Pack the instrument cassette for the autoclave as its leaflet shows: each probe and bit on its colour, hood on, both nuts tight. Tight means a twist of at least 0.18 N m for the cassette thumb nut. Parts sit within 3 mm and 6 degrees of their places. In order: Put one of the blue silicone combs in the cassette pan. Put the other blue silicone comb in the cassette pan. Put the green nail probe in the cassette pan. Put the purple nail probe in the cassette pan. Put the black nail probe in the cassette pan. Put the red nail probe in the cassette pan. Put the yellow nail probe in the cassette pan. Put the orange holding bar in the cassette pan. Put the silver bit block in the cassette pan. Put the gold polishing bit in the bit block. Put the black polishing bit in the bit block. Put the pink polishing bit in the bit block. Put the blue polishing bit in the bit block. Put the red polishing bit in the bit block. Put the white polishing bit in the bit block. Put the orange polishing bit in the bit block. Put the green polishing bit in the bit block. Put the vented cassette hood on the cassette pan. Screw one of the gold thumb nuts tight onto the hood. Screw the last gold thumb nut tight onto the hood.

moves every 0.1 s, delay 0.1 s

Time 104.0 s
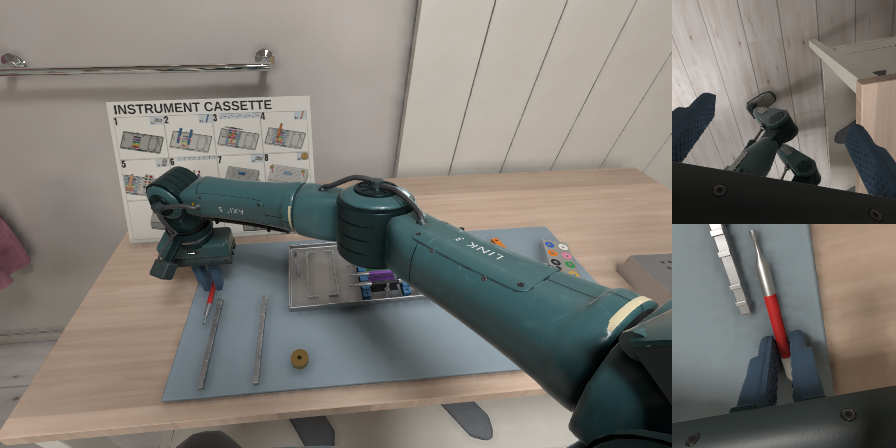C539 R438623346500600500400500490008e508560321 L375588255500600500530500595110e372548181

hold
hold
R501496501500501500500
R501487501500503500500
R506474502500507500500
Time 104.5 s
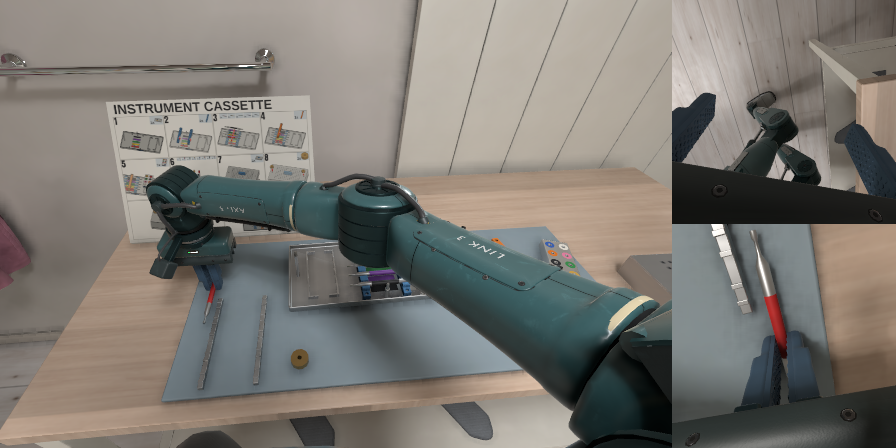C539 R438621347500600500400500493008e508559321 L375588255500600500530500595110e372548181

R516463504500512500500
R532463509500518500500
R547470513499524500500
R558479516499528500500
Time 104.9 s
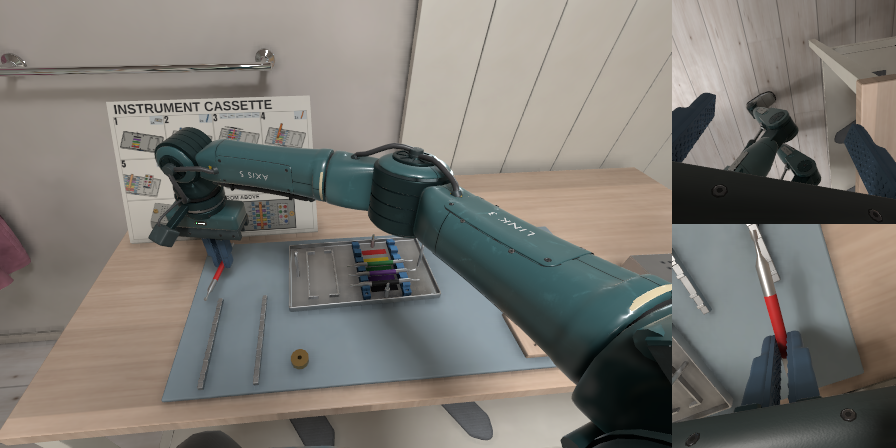C539 R451606350500600501402500519008e523553329 L375588255500600500530500595110e373548181

R563487517499531500500
R564492517499533500500
R564495517499534499500
R564495517499534499500
